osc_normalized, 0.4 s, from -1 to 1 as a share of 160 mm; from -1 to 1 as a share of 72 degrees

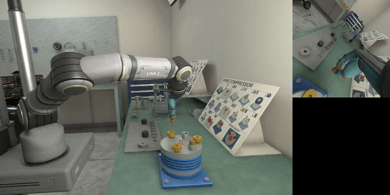R 523 91 158, 0 0 -100, 8 100 0, 10, tips 13 27 105, 19 50 105, 5 50 105. Base. Camera 407 -560 368, 2 98 -20, 100 -3 -4

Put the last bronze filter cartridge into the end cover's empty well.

[0.135, -0.366, -0.032, -0.005, 0.000, 0.033, 1.00, -0.006, 0.001, 0.000, 0.000, 0.000, 0.000, 0.000, 0.000, 0.000, 0.000, 0.000, 0.000]
